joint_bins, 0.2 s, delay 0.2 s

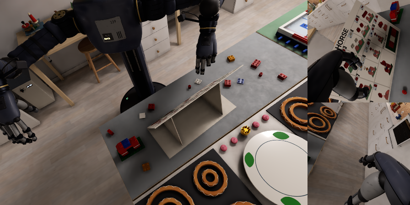R joints 85 43 -52 92 -112 92 -154, 610 -226 334, 0 0 -100, 97 25 0, 96, tips 15 -12 123, 21 106 124, 4 106 125, -13 107 122, -28 104 102. L joints 103 109 -87 134 91 -68 11, 361 394 232, 1 1 -100, -97 25 0, 53, tips 15 -13 124, 24 -80 125, 6 -80 125, -10 -40 66, -21 -39 59. Torso joints 666. Base. Camera 893 267 796, -55 -12 -83, 4 98 -17

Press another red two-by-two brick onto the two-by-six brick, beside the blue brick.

128 128 128 128 128 128 128 255 128 128 128 128 128 128 128 128 128 128 128 128 128 128 128 128 152 123 114 142 129 86 140 128 128 128 128 128 128 128 128 128 128 128 128 128 128 128 128 128 128 128
